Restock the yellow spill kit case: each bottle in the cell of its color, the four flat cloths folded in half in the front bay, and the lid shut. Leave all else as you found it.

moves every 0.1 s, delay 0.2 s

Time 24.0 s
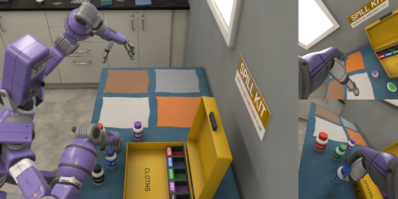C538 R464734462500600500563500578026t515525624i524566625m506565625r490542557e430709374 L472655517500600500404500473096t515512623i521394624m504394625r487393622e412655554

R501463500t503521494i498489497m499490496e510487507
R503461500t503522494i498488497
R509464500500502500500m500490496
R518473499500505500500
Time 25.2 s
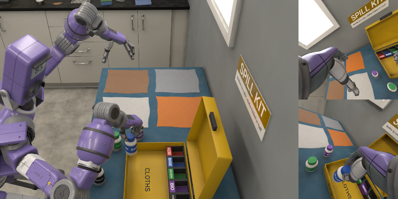C538 R489711461499600500577500563025t516525624i524565626m506565625r490543556e444702387 L472655517500600500404500473096t515512623i521394624m504394625r487393622e412656554

R545500498500511499500
R546500498500512499500
R546500498500512499500
R546500498500512499500
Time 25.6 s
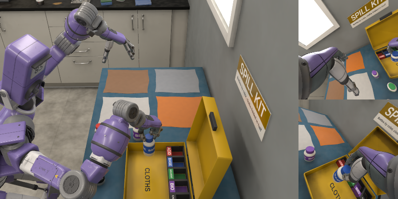C538 R507711460499600500586500550025t516525624i524565626m506565625r490543556e449701395 L472655517500600500404500473096t515512623i521394624m504394625r487393622e412655554

R544501498500511499500
R540505498499510499500
R533512499499508499500
R522519499500505498500
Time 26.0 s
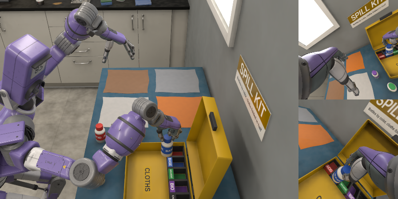C538 R526711459499600501593501536025t516525624i524565626m506565625r490543556e455699406 L472655517500600500404500473096t515512623i521394624m504394625r487393622e412655554

R512522500e501508500
R505520499500501499500e499506495
R502514500e499506497
R500506500e500505499
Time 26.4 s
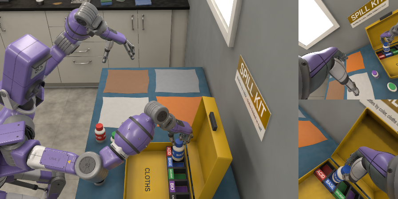C538 R536718459500600500596500529025t516525624i524565626m506565625r490543556e457700412 L472655517500600500404500473096t515512623i521394624m504394625r487393622e412655554

Re499502499
hold
hold
R501501500
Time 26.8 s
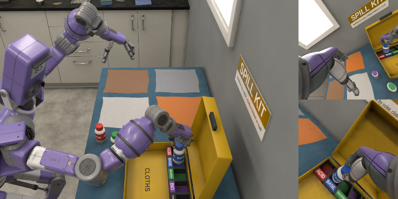C538 R536722459500600500596500528025t516525624i524565626m506565625r490543556e456702411 L472655517500600500404500473096t515512623i521394624m504394625r487393622e412655554

R501503500
R501505500
R501506499
R501506499500501500500
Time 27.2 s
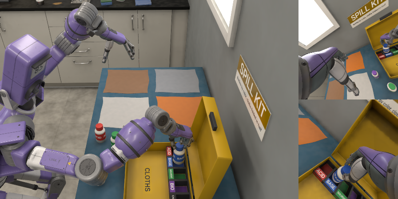C538 R536723459500600500596500528025t516525624i524565626m506565625r490543556e456702411 L472655517500600500404500473096t515512623i521394624m504394625r487393622e412655554

R500505500
R500506500
R500506500
R500506500
